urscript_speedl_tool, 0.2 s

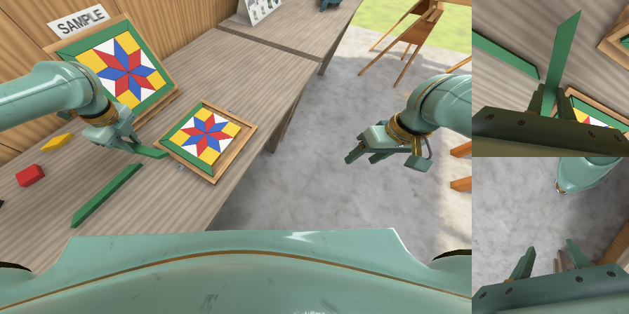R 357 395 209, 1 100 -1, -100 1 0, 60. L -313 403 261, -1 100 -1, 28 1 96, 24. Base. Camera 482, 0 88 48, 100 0 0

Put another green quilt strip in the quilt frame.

speedl(in_tool([0.000, 0.000, 0.000, 0.00, 0.00, 0.00]), a=5) # right
rq_move(116) # right
speedl(in_tool([-0.169, 0.158, 0.001, -0.03, -0.02, 0.36]), a=5) # left
rq_move(255) # left
set_base([0.000, 0.000, 0.00])
